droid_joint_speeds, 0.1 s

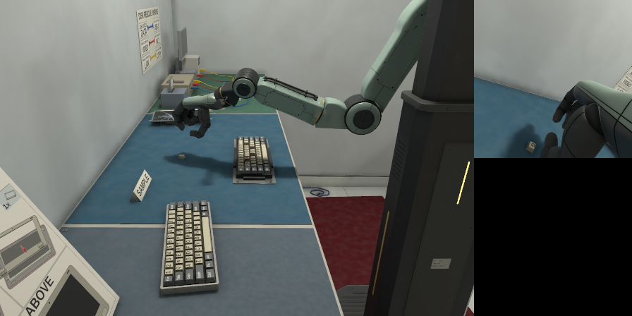R joints -83 18 92 -17 -57 28, 197 676 87, 6 34 -94, 49 81 32, 11, tips 22 35 129, 23 78 131, 8 52 89, -13 48 80. Torso joints 687. Base. Camera -941 527 505, 91 -1 -41, -1 -100 0

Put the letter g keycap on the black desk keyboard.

[0.00, 0.02, 0.07, 0.02, -0.08, -0.03, 0.91, 0.000, 0.000, 0.000, 0.000, 0.000, 0.000, 0.000, 0.000, 0.000, 0.000, 0.000, 0.000, -0.095, 0.000, 0.000, 0.00]
